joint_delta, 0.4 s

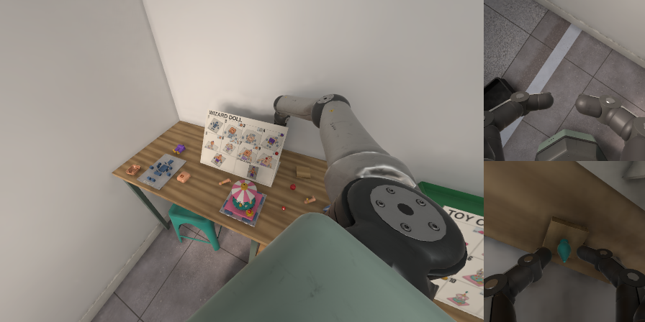R joints 88 55 -122 45 -54 18 26, 581 -652 37, 15 -8 -99, 46 89 0, 26, tips 0 -23 145, 23 103 129, 0 21 146, -23 102 130. L joints 103 123 -120 127 -62 -39 -129, 275 597 73, 26 36 -89, 82 -58 0, 20, tips 0 20 129, 23 -103 129, 0 -18 130, -23 -103 129. Torso joints 749. Base. Head -38 46. Camera 117 -50 676, 55 -43 -72, -62 -79 0

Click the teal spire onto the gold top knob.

R494499502500505498502501t500500501i500500500m500500500r500501499 L500500500500500500500501t500501500i500500501m500500500r500500500 B500500500 E501500
